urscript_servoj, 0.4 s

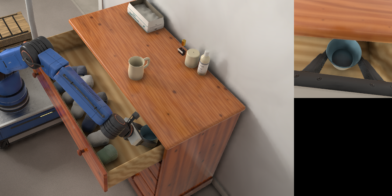R joints -17 44 65 47 62 92, 1151 385 41, 4 69 -72, 100 -8 -1, 91. Camera 1911 -227 1427, -53 40 -75, 54 84 7
servoj([-0.2972, 0.7731, 1.1320, 0.8276, 1.0832, 1.6001])
rq_move(73)

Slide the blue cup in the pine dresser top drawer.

servoj([-0.2707, 0.7346, 1.2071, 0.8404, 1.0781, 1.5520])
rq_move(79)
